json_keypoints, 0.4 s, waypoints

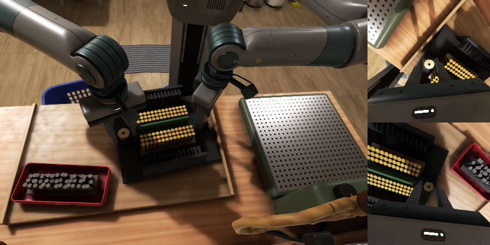R 612 -214 67, 0 0 -100, 50 -86 0, 41. L 540 6 67, 0 0 -100, 88 -48 0, 41. Base. Camera 886 -91 590, -53 7 -85, -3 99 10
{"right": {"points": [612.1, -214.1, 187.4, 596.4, -187.5, 67.5, 627.2, -240.3, 67.3]}, "left": {"points": [540.2, 6.0, 186.9, 566.4, -8.9, 66.8, 513.3, 20.5, 66.9]}, "base": [0.0, 0.0, 0.000]}

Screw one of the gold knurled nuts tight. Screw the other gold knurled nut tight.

{"right": {"points": [613.1, -214.3, 187.0, 606.2, -205.9, 67.0, 619.6, -222.3, 67.0]}, "left": {"points": [541.2, 5.8, 187.1, 550.5, 2.1, 67.0, 531.1, 9.1, 67.1]}}
